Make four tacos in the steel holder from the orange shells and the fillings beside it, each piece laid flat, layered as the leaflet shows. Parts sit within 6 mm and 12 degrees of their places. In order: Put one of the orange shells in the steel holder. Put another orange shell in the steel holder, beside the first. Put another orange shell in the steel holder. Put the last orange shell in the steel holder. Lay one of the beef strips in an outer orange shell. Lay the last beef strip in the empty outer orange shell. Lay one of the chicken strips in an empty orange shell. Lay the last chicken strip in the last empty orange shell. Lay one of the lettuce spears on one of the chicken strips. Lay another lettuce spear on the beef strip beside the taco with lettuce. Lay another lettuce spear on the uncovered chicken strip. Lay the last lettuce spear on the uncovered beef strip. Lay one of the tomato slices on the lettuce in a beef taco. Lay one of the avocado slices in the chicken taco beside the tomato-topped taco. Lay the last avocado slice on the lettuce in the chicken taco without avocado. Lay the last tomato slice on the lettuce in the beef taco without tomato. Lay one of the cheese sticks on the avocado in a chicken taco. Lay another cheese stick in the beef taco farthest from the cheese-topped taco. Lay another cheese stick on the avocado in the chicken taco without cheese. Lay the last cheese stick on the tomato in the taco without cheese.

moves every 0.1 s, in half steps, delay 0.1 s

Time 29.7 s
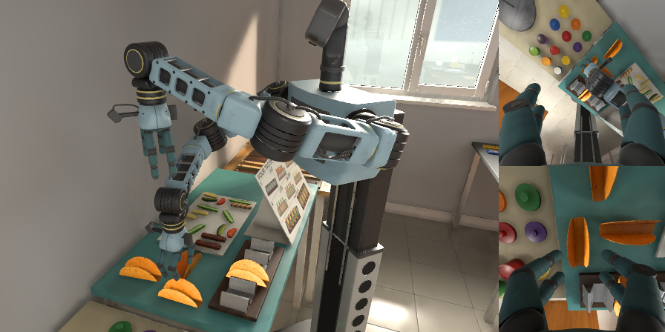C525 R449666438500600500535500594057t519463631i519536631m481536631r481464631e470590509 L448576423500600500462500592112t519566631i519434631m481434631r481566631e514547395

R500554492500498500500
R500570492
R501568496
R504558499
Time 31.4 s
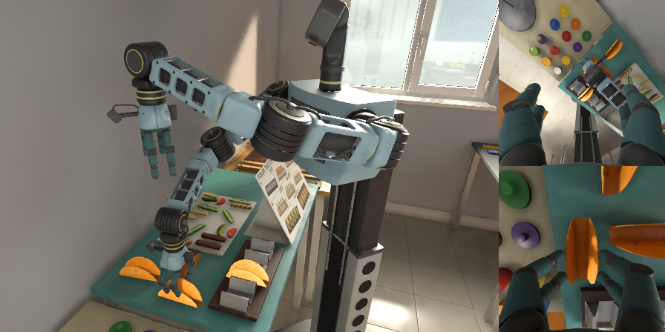C525 R449681436501600500534500594044t519470631i519530631m481530631r481470631e476596502 L448576423500600500462500592112t519566631i519434631m481434631r481566631e514547395

Rt500505499i500493499m500493499r500506499
Ri500492498m500492498r500508498
R502496501
R502484501t500505499
R502464501m500493499
R502428501
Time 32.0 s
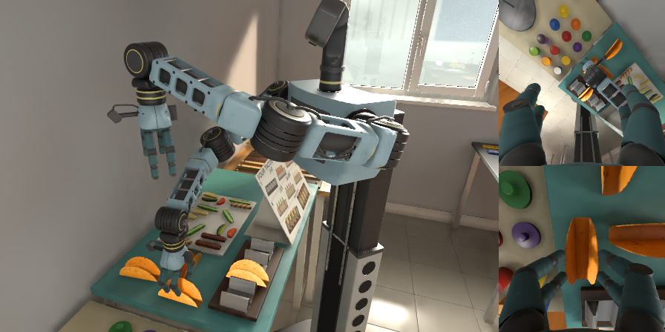C525 R449679436501600500534500594043t519471631i519530631m481530631r481471631e475595503 L448576423500600500462500592112t519566631i519434631m481434631r481566631e514547395

R507398502
R530386503
R559392503
R597422502500498500500
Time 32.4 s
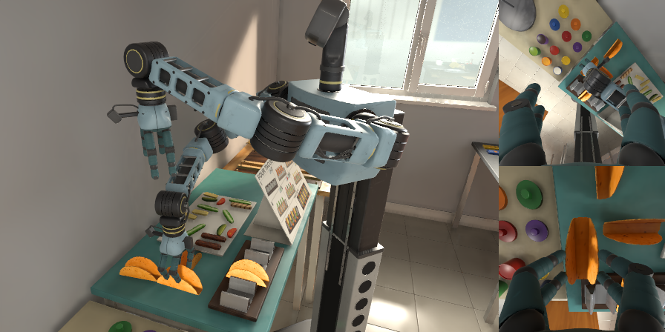C525 R452664436500600499534501594043t519471631i519530631m481530631r481471631e469589509 L448576423500600500462500592112t519566631i519434631m481434631r481566631e514547395

R625456500
R646484500
R654496500501498498500
R655500502
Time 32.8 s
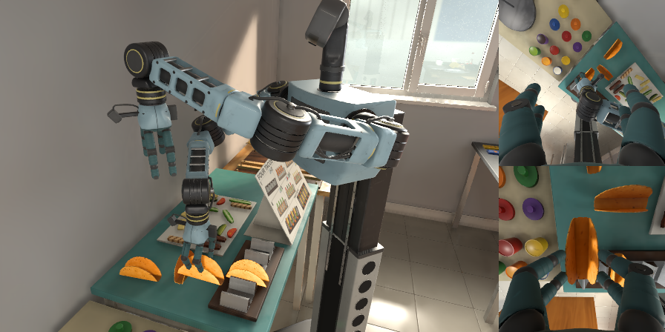C525 R472658436499600499533501594043t519471631i519530631m481530631r481471631e468588512 L448576423500600500462500592112t519566631i519434631m481434631r481566631e514547395

R646502500501498498500
R621502501
R588502501
R554500500
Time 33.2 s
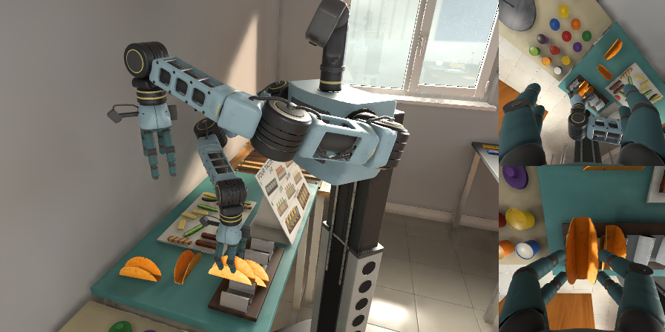C525 R491659436500600499533501594043t519471631i519530631m481530631r481471631e470591509 L448576423500600500462500592112t519566631i519434631m481434631r481566631e514547395

hold
R511500503
hold
hold
hold
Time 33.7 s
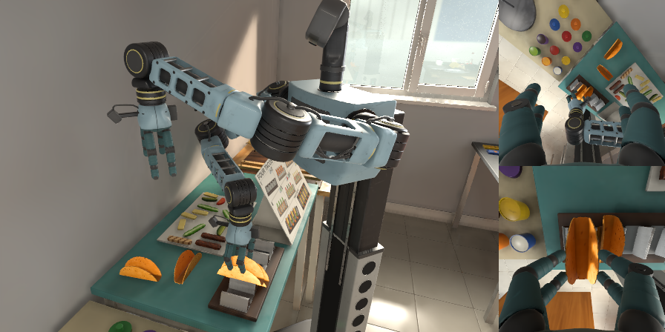C525 R495659436500600500533500594043t519471631i519530631m481530631r481471631e471591508 L448576423500600500462500592112t519566631i519434631m481434631r481566631e514547395

R501512502
R499528502
R497552503
R497568503
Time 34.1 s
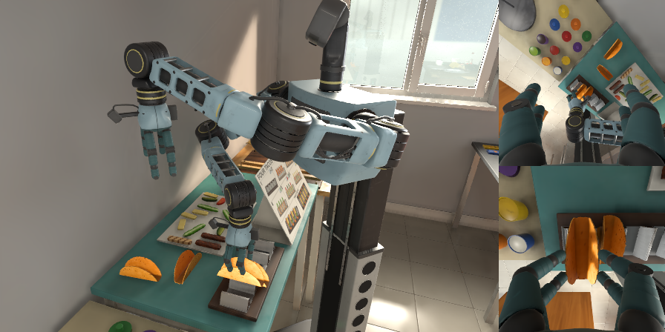C525 R494662436500600500533500595043t519471631i519530631m481530631r481471631e472593508 L448576423500600500462500592112t519566631i519434631m481434631r481566631e514547395

R499574502
R499570502
R501556502
R501544502
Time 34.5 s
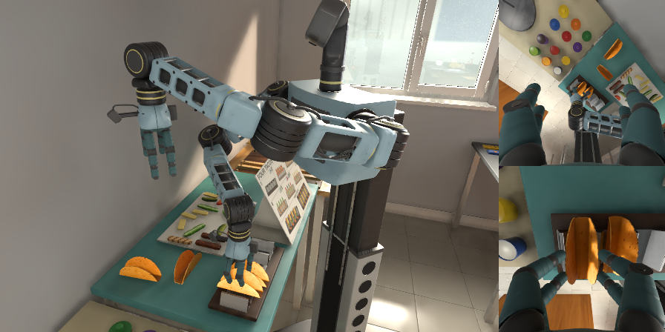C525 R494673436500600500533500594043t519471631i519530631m481530631r481471631e474597507 L448576423500600500462500592112t519566631i519434631m481434631r481566631e514547395

R502528501
hold
hold
hold
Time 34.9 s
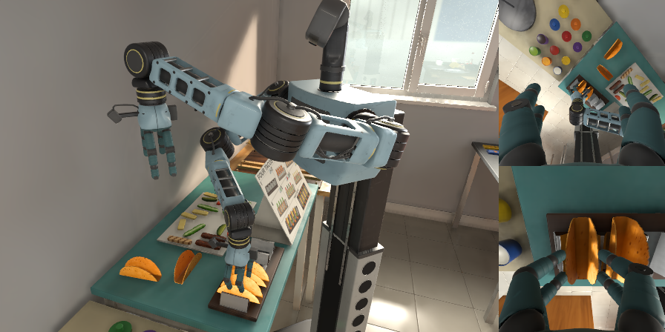C525 R494677436500600500533500595044t519470631i519530631m481530631r481470631e475598507 L448576423500600500462500592112t519566631i519434631m481434631r481566631e514547395

Rt500503499i500494499m500494499r500505499
Rt500501500i500498500m500498500r500502500
Rt500499500i500501500m500501500r500499500
Rt500497500i500503500m500503500r500497500
Rt500496500i500505500m500505500r500496500
Ri500504500r500496500
Rt500497500m500502500
Ri500501500m500501500
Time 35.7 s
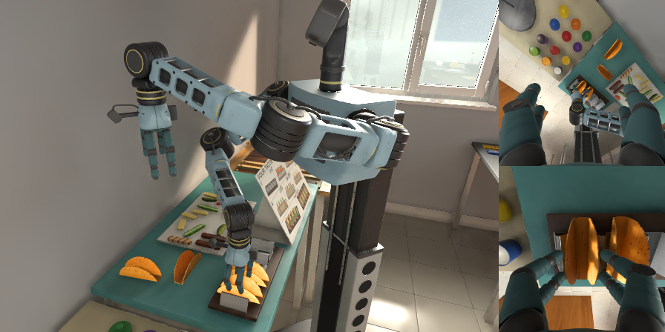C525 R494677436500600500533500595053t519466631i519535631m481535631r481466631e475598507 L448576423500600500462500592112t519566631i519434631m481434631r481566631e514547395

R502496501
R502484501
R499468502
R488442510500488500500
R475424520500474500500
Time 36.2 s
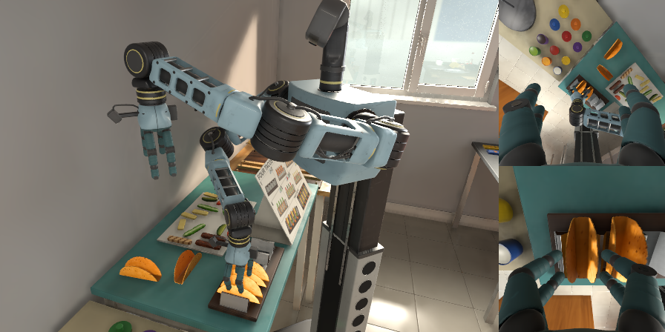C525 R494674436500600499533501595054t519465631i519535631m481535631r481465631e474597508 L448576423500600500462500592112t519566631i519434631m481434631r481566631e514547395

R455436537500452500500
R438460550500434500500
R424484558502420499500
R419496564502414499500
